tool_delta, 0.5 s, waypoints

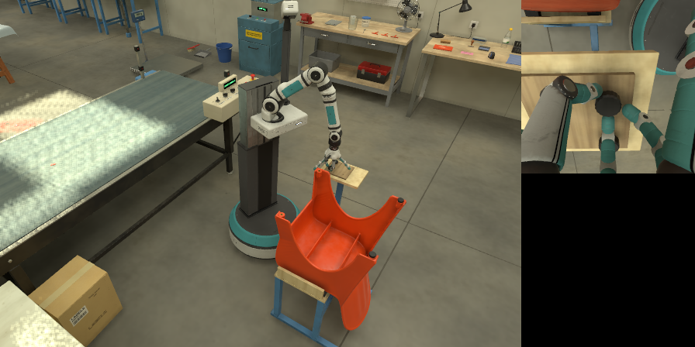R 463 1435 1879, 0 100 0, -3 0 100, 35, tips 0 -25 146, 113 -37 129, 16 22 146, -14 20 147, -112 -36 129. Base. Camera 1840, 0 62 78, 100 0 0

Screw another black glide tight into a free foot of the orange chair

R500500482500500500481t500507498i499500501m497495499r505494498l502501502 B500499500
